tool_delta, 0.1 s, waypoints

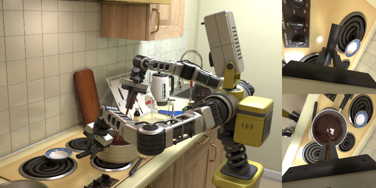R -37 436 1461, -23 96 -13, -95 -25 -19, 9. L -186 581 1246, -37 91 19, -77 -42 48, 23. Base. Camera 673, 1 25 97, 100 -4 0

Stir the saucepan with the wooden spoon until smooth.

R501482496504500500491 L500500500499500498494 B500500500
